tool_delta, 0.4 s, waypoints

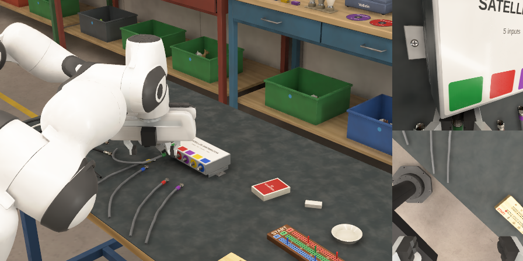R -121 699 1345, 0 99 11, 100 1 -7, 80. L -120 930 1778, 42 89 -17, 58 -41 -70, 11. Camera 968, -1 44 90, 100 3 0

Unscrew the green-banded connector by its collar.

R500500501500500500500 L500500500501500499510
